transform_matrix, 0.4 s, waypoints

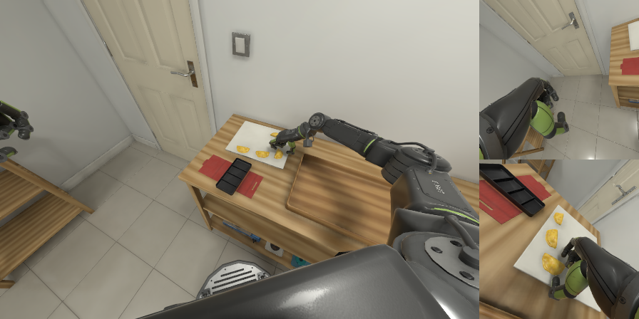R 556 -338 30, 1 1 -100, 63 77 1, 29, tips 16 16 107, 16 77 108, 6 44 75, -10 40 66, -22 39 60. L 402 331 376, 1 1 -100, -100 0 -1, 15, tips 17 -26 107, 18 -68 108, 6 -43 74, -10 -40 66, -22 -39 60. Base. Head -14 50. Camera 97 -19 594, 62 -16 -77, -24 -97 0
right matrix: -0.773 0.635 0.010 0.556 0.635 0.773 0.005 -0.338 -0.005 0.010 -1.000 0.030; gripper: 0.029; thumb: 0.016 0.016 0.107; index: 0.016 0.077 0.108; middle: 0.006 0.044 0.075; ring: -0.010 0.040 0.066; little: -0.022 0.039 0.060
left matrix: -0.002 -1.000 0.005 0.402 -1.000 0.002 0.006 0.331 -0.006 -0.005 -1.000 0.376; gripper: 0.015; thumb: 0.017 -0.026 0.107; index: 0.018 -0.068 0.108; middle: 0.006 -0.043 0.074; ring: -0.010 -0.040 0.066; little: -0.022 -0.039 0.060
base: 0.000 0.000 0.000
head: -0.243 0.872

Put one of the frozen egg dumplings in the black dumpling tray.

right matrix: -0.772 0.635 0.011 0.556 0.635 0.772 0.004 -0.337 -0.006 0.010 -1.000 0.002; index: 0.015 0.078 0.108; ring: -0.009 0.040 0.066; little: -0.021 0.039 0.060
left matrix: -0.002 -1.000 0.006 0.402 -1.000 0.002 0.006 0.331 -0.006 -0.006 -1.000 0.376; thumb: 0.017 -0.025 0.107; middle: 0.006 -0.043 0.075; little: -0.021 -0.039 0.060
head: -0.241 0.872
